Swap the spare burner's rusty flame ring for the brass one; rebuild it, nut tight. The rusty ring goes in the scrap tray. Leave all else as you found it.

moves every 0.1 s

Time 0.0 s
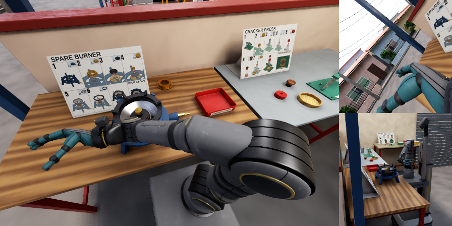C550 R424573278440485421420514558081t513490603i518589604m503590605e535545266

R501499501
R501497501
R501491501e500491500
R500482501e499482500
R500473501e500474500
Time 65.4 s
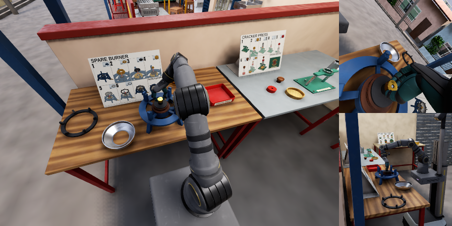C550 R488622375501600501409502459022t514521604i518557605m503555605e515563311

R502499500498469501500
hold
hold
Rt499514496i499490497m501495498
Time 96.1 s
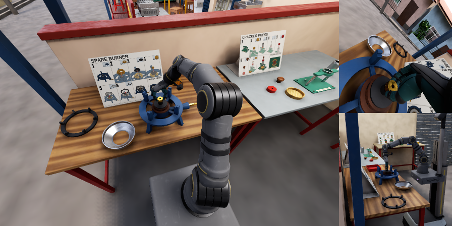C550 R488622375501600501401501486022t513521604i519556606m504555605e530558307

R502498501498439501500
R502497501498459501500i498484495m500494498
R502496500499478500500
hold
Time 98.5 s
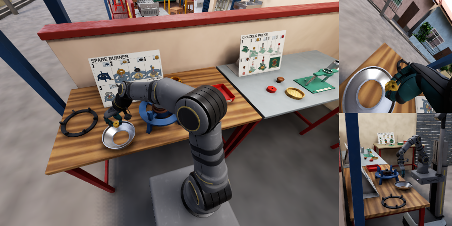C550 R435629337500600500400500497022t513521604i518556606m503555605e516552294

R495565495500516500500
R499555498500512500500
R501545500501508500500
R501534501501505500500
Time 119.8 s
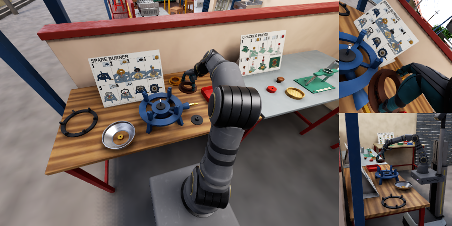C550 R529612392499600499449500586076t512496604i519584605m504585605e534551295

R569498529501516499500
R570499529501516499500
R570499529500516500500
R569502529500516500500
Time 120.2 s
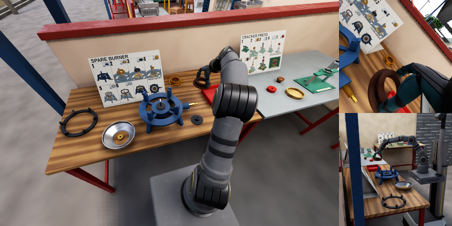C550 R550612401500600500464500593076t512496604i519584605m504585605e539556304

R568507529500517500500
R564518527501519500500
R559529525501520499500t504546494
R548541520501520499500
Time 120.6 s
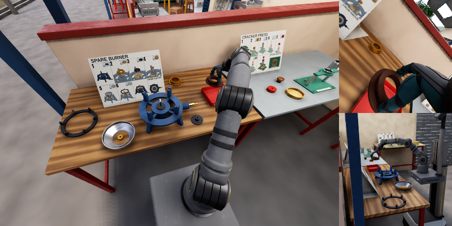C550 R571616410499600499482500598076t512496604i519584605m504585605e546566314

R538549515501520499500
R524551510501517500500
R514547506500514500500
R506538503500510500500
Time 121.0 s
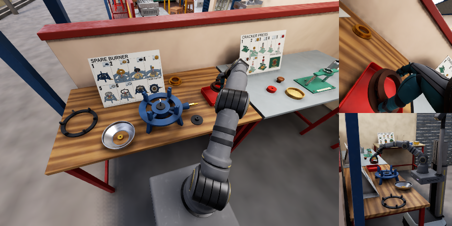C550 R581632414499600500502500600076t513496604i519584605m504584605e549573318

R502527501500507499500
R501515500
hold
R500502499500501500500
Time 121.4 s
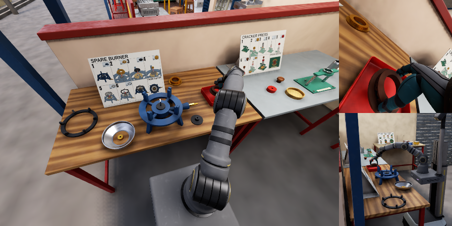C550 R582639414500600500508500600076t513496604i519584605m504584605e548575320

hold
hold
hold
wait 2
R499497499
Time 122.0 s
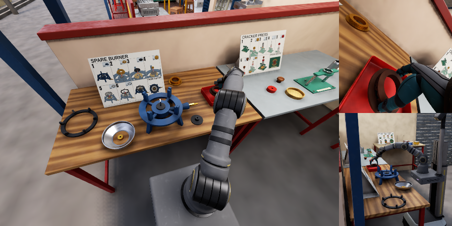C550 R581640414500600500508500600076t513496604i519584605m504584606e548575320

R499496499
hold
hold
hold
R500508500
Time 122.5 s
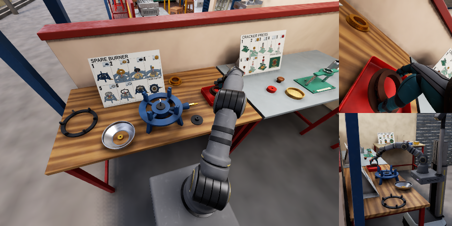C550 R581640414500600500508500600076t513496604i519584605m504584606e548574320

R500517500e499506504
R500526499
R499527499
R500524499
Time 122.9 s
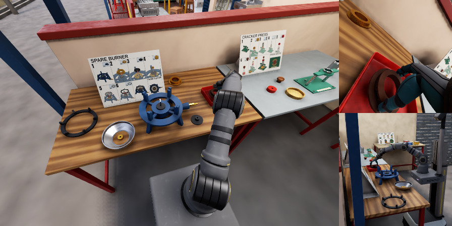C550 R581646414500600500508500600076t513496604i519584605m504584606e548577321

R500519500
R500511500
hold
hold
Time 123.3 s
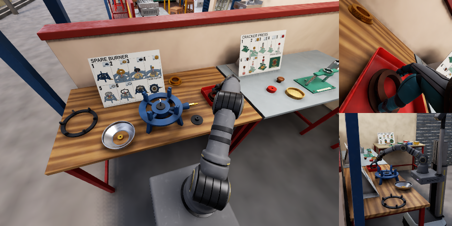C550 R581652414500600500508500600076t513496604i519584605m504584605e549578322

R500499499
hold
hold
hold
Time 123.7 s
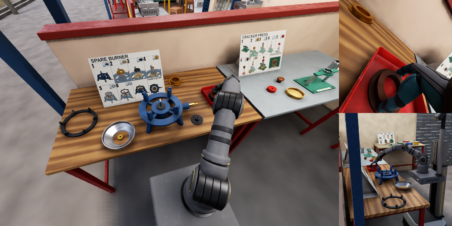C550 R581652414500600500508500600076t513496604i519584605m504584605e549578322

hold
hold
R500499500
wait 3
R500500499t500524501i498484502m501492501
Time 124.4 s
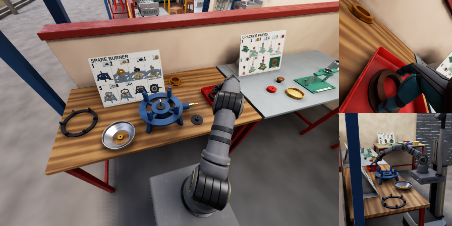C550 R581652414500600500508500600076t513496604i519584605m504584605e549579322

Rt499500500i500499500m500499500
Rt500499500i500501500m500501500
Rt500499500i500502500m500502500
Rt500499500i500501500m500502500
Rt500499500i500501500m500502500
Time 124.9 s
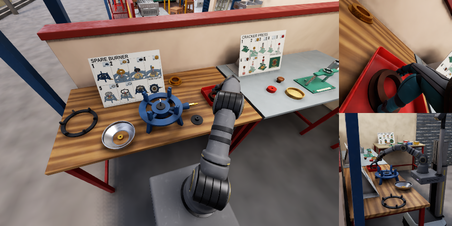C550 R581652414500600500508500600081t513492604i519589604m504588605e549578322

Rt500496499i499502499m500502500
Rm500502500
Ri499501500
Rt500499500
Ri500499501
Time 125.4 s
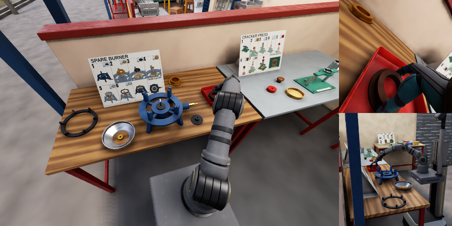C550 R581652414500600500508500600081t513489603i518590604m504589605e549578322

hold
hold
hold
R500495500
R500485500
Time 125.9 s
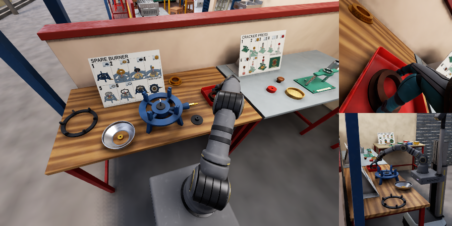C550 R581652414500600500508500600081t513489603i518589604m504589605e549578322

R500472500
R499461499
R499451497
R498442494
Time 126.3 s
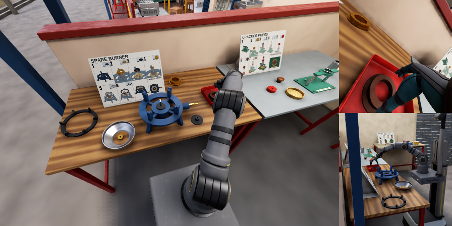C550 R581640414500600500508500600081t513489603i518588605m504589605e548575320

R497437491
R496436489
R496440488
R496448489500500500500
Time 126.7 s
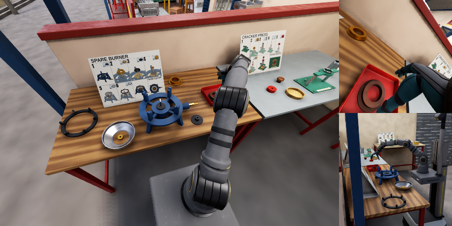C550 R580621411500600500508500600081t513489603i518588605m504589605e545568316

R497458491
R497468493
R498478496
hold
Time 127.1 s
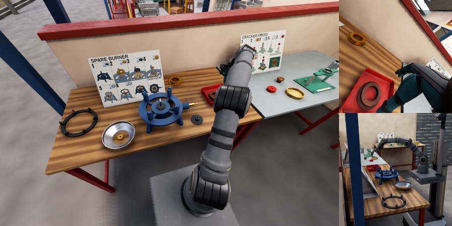C550 R579611408500600500508500600081t513489603i518588605m504589605e544564313

hold
hold
hold
hold
B501499500
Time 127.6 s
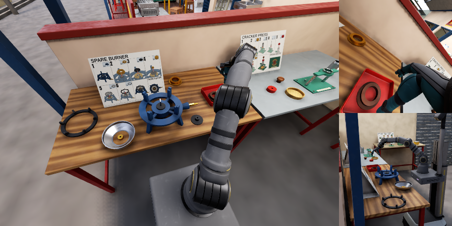C550 R579610408500600500508500600081t513489603i518588605m504589605e544564312

B508496500
R500500500 B522491499
B536486498
B545481497
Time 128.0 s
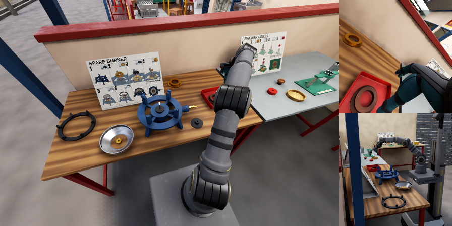C550 R579610409500600500508500600081t513489603i518588605m504589605e544564313

B549479497
B547481498
B538485498
B524490499
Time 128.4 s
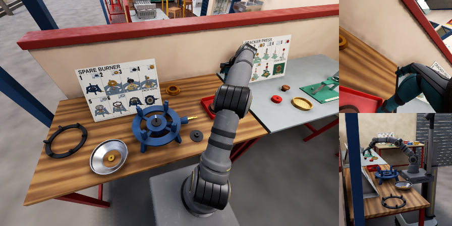C550 R579611408500600500508500600081t513489603i518588605m504589605e544564311

hold
hold
hold
hold
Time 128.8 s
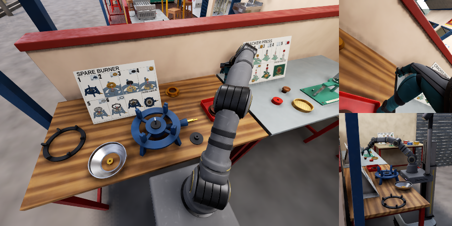C550 R579610408500600500508500600081t513489603i518588605m504589605e544564313

hold
hold
R499492500501502504500
R496485501502504508500
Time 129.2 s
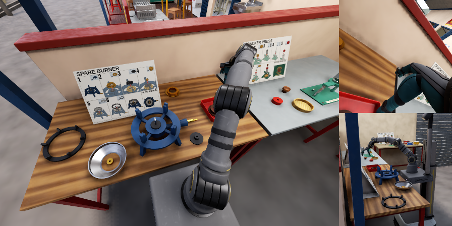C550 R579610408499600500508500600081t513489603i518588605m504589605e544564312

R486481504503507514500
R474483507504509518500
R461488511505511521500
R452494514505512523500
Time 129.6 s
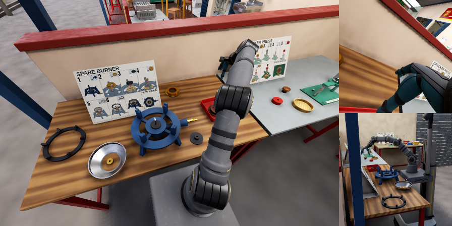C550 R572605410483598505517498598081t513489603i518588605m504589605e544563311

R447498515506512523500
R446500515506512523500
R447501514505511523500
R450501513505510521500
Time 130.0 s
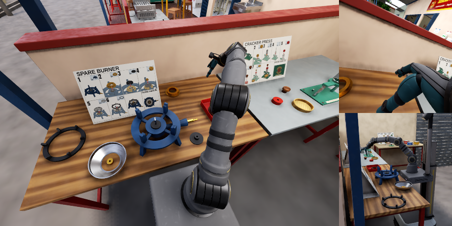C550 R555604415461591515530498595081t513489603i518588605m504589605e540561310

R456501511504508517500
R459500509503505511500
R454500507501500502500
R445501506500494494500
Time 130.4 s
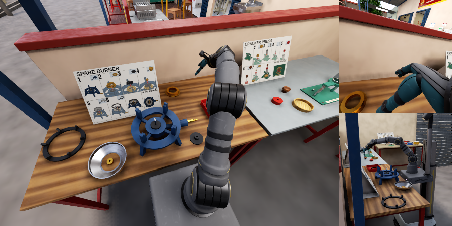C550 R541604419450584521537499593081t513489603i518588605m504589605e536559309

R436505506498489487500
R431511507498485483500
R434521509497484481500
R440532511498483480500
